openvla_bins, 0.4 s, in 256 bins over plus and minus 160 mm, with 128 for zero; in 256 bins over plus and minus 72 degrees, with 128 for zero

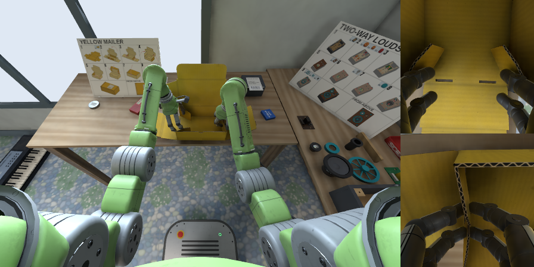R 113 -57 763, 0 34 94, -100 0 0, 0, tips 18 -6 143, 18 9 145, -18 7 144, -18 -7 144. L -103 -62 757, 24 55 80, 0 82 -57, 83, tips 18 50 146, 18 -50 147, -18 -50 147, -18 50 146. Base. Head 0 55. Camera 644, 0 -57 -82

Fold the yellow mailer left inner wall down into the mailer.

128 128 128 128 128 128 0 128 131 128 128 128 128 128 127 127 128 128 127 101 103 92 128 128 128 173 129 128 128 128 128 128 128 128 128 128 128 128 128 128 128 128 128
